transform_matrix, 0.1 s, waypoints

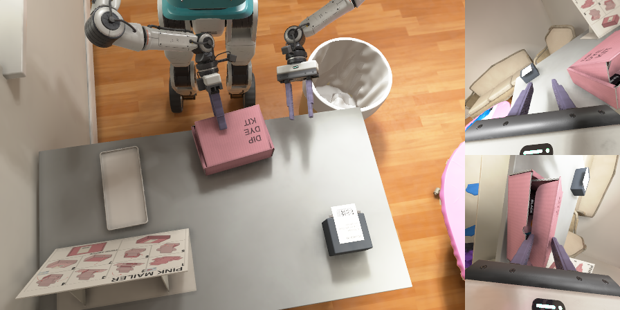R 500 35 868, 78 20 -60, 58 16 80, 47. L 486 294 889, 97 3 -26, -7 -92 -39, 50. Base. Camera 1039 26 2083, -33 3 -94, 4 100 2
right matrix: -0.254 0.576 0.777 0.500 0.967 0.155 0.201 0.035 -0.005 0.802 -0.597 0.868; gripper: 0.047
left matrix: 0.249 -0.072 0.966 0.486 -0.397 -0.917 0.034 0.294 0.883 -0.392 -0.257 0.889; gripper: 0.050
base: 0.000 0.000 0.000

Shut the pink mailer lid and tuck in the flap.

right matrix: -0.254 0.831 0.494 0.479 0.967 0.221 0.125 0.029 -0.006 0.510 -0.860 0.886; gripper: 0.046
left matrix: 0.266 -0.193 0.945 0.555 -0.660 -0.751 0.032 0.316 0.703 -0.632 -0.327 0.890
